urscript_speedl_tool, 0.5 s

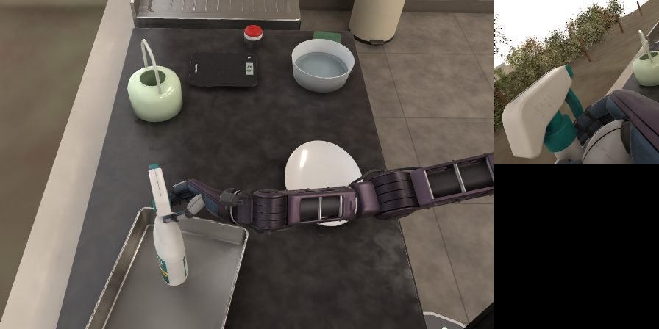R -137 738 480, -87 36 -33, -35 1 94, 23, tips 13 21 104, 17 56 105, 4 56 105, -10 56 102, -23 72 92. Camera 996, 2 78 63, 100 -2 0

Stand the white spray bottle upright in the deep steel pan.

speedl(in_tool([-0.092, -0.001, 0.038, -0.04, -0.04, -0.10]), a=5)
rq_move(229)
set_thumb([0.000, 0.000, 0.000])
set_index([0.000, 0.000, 0.000])
set_middle([0.000, 0.000, 0.000])
set_ring([0.000, 0.000, 0.000])
set_little([0.000, 0.000, 0.000])
